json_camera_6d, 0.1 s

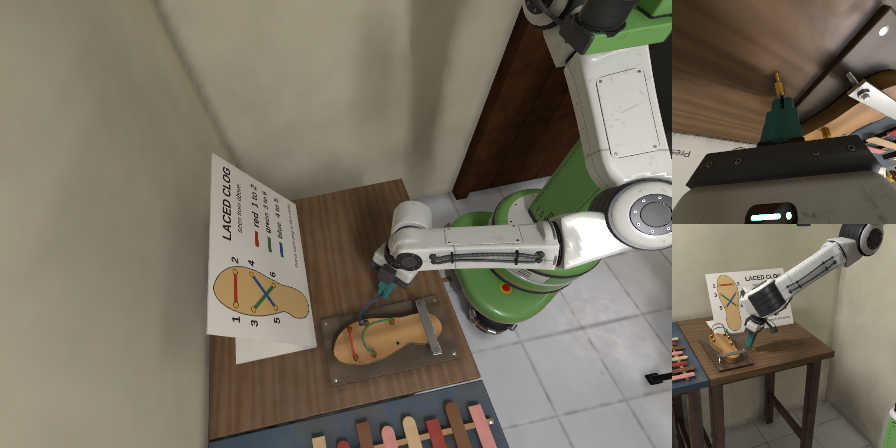R 120 162 780, -13 72 68, 77 51 -39, 4. Base. Camera 790, -7 -53 -85
{"arm": {"position": [0.120, 0.162, 0.780], "rotation": [0.625, -0.477, 0.618, 0.770, 0.507, -0.388], "gripper": 0.004}, "base": [0.000, 0.000, 0.000]}

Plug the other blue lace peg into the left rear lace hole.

{"arm": {"position": [0.121, 0.160, 0.779], "rotation": [0.609, -0.436, 0.662, 0.776, 0.501, -0.383], "gripper": 0.000}, "base": [0.000, 0.000, 0.000]}
